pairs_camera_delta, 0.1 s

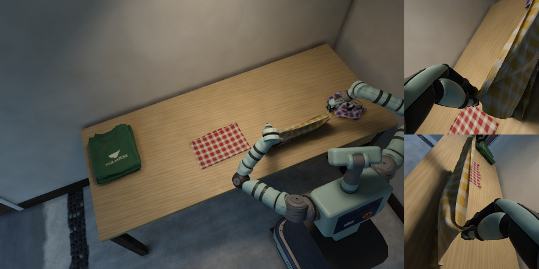R 725 -137 1622, 10 47 88, -99 -1 11, 0, tips 13 36 105, 18 41 105, 4 39 105. L 358 0 1557, 9 45 89, -4 89 -45, 0, tips 7 -37 104, 18 -38 104, 2 -42 107. Base. Camera 2394, -9 -50 -86

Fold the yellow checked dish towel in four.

R: position x=+9 y=+23 z=+6 rotation rx=-0.1 ry=+0.0 rz=+0.0 thumb thumb_x=+4 thumb_y=+34 thumb_z=-18 index index_x=-4 index_y=-22 index_z=-12 middle middle_x=+1 middle_y=-11 middle_z=-7 | L: position x=+7 y=+24 z=+6 rotation rx=-0.3 ry=+0.2 rz=+0.0 thumb thumb_x=+10 thumb_y=-32 thumb_z=-17 index index_x=-4 index_y=+19 index_z=-11 middle middle_x=+2 middle_y=+15 middle_z=-9 | base forward=+0 left=+0 turn_left=+0.0
